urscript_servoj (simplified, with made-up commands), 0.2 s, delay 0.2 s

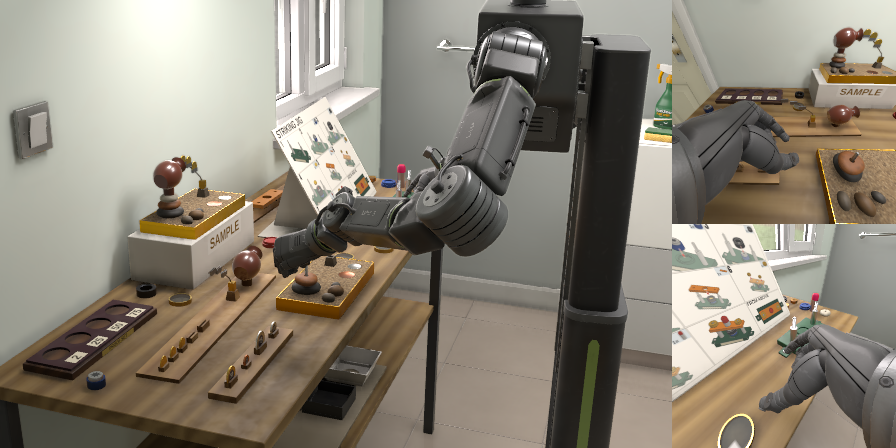R joints -52 41 9 118 -25 -45 141, 302 -441 75, 62 14 -77, 22 -98 0, 47, tips 12 -2 105, 12 80 106, 5 36 62, -8 34 55, -18 33 50. L joints 10 64 -50 121 8 -31 105, 428 179 138, 15 -62 -77, -97 -24 0, 10, tips 13 -23 104, 13 -55 105, 6 -37 62, -8 -34 55, -18 -33 50. Torso joints 868. Base. Camera 53 1550 721, 20 -92 -34, -98 -21 0
right: servoj([-0.9039, 0.7207, 0.1525, 2.0619, -0.4313, -0.7791, 2.4673])
right: rq_move(105)
right: set_thumb([0.012, -0.002, 0.105])
right: set_index([0.012, 0.080, 0.106])
right: set_middle([0.005, 0.036, 0.062])
right: set_ring([-0.008, 0.034, 0.055])
right: set_little([-0.018, 0.033, 0.050])
left: servoj([0.1761, 1.1222, -0.8727, 2.1165, 0.1360, -0.5438, 1.8274])
left: rq_move(223)
left: set_thumb([0.013, -0.023, 0.104])
left: set_index([0.013, -0.055, 0.105])
left: set_middle([0.006, -0.037, 0.062])
left: set_ring([-0.008, -0.034, 0.055])
left: set_little([-0.018, -0.033, 0.050])
set_torso([0.868])
set_base([0.000, 0.000, 0.0000])

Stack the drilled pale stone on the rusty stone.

right: servoj([-0.9057, 0.7076, 0.3640, 1.8609, -0.2514, -0.7096, 2.4534])
right: rq_move(106)
left: servoj([0.1773, 1.1228, -0.8729, 2.1182, 0.1375, -0.5458, 1.8269])
left: rq_move(222)
left: set_thumb([0.012, -0.023, 0.104])
left: set_little([-0.017, -0.033, 0.050])
set_base([0.000, 0.000, -0.0001])
